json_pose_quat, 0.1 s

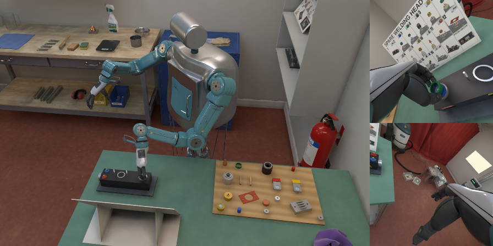R 472 -315 249, 0 0 -100, 100 0 0, 96, tips 15 -12 123, 21 106 124, 4 106 125. L 473 175 108, -2 0 -100, -43 -90 0, 28, tips 16 -25 124, 24 -69 125, 6 -68 125. Base. Camera 866 1157 1283, -43 -64 -64, -83 56 -1
{"right": {"position": [0.472, -0.315, 0.249], "rotation": [0.000, 0.707, 0.707, 0.000], "gripper": 0.096, "thumb": [0.015, -0.012, 0.123], "index": [0.021, 0.106, 0.124], "middle": [0.004, 0.106, 0.125]}, "left": {"position": [0.473, 0.175, 0.108], "rotation": [0.000, -0.975, 0.221, 0.009], "gripper": 0.028, "thumb": [0.016, -0.025, 0.124], "index": [0.024, -0.069, 0.125], "middle": [0.006, -0.068, 0.125]}, "base": [0.000, 0.000, 0.000]}

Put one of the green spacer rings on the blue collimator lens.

{"left": {"position": [0.473, 0.175, 0.103], "rotation": [0.000, -0.975, 0.221, 0.010], "gripper": 0.013, "thumb": [0.017, -0.043, 0.119], "index": [0.023, -0.059, 0.123], "middle": [0.006, -0.059, 0.122]}}
